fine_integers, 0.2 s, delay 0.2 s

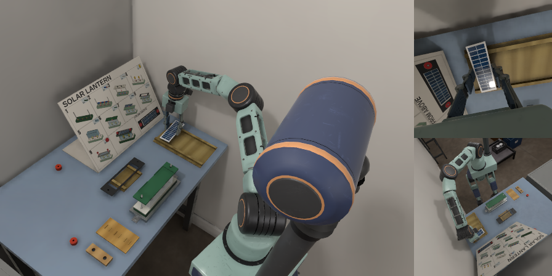R 624 -262 42, 0 0 -100, -96 -29 1, 47. Base. Camera -92 490 1025, 41 -59 -70, -72 -68 15
62397,-26191,4171,25175,-18707,-33,4662,0,0,0

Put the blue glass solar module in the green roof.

61323,-24919,11441,25093,-18823,-18,4096,4,-1,0
